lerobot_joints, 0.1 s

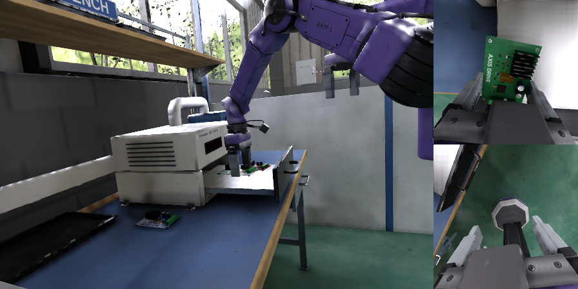R joints 138 14 63 90 107 98 -149, 453 -7 332, 0 0 -100, 0 -100 0, 94. L joints 131 10 -1 81 8 -58 49, 575 316 119, -1 0 -100, 60 -80 -1, 79. Torso joints 747. Camera -189 695 340, 92 -36 -15, -38 -92 -10
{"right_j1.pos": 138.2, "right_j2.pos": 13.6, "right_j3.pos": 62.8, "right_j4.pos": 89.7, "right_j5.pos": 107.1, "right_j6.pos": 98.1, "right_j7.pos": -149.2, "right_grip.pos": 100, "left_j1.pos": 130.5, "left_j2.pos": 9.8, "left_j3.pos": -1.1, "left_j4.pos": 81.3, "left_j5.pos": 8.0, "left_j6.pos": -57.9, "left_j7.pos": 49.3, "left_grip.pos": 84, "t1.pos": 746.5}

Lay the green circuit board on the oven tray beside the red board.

{"right_j1.pos": 138.2, "right_j2.pos": 13.6, "right_j3.pos": 62.9, "right_j4.pos": 89.7, "right_j5.pos": 107.1, "right_j6.pos": 98.1, "right_j7.pos": -149.2, "right_grip.pos": 100, "left_j1.pos": 123.6, "left_j2.pos": 5.4, "left_j3.pos": 2.7, "left_j4.pos": 68.8, "left_j5.pos": 11.1, "left_j6.pos": -64.2, "left_j7.pos": 53.2, "left_grip.pos": 78, "t1.pos": 746.5}
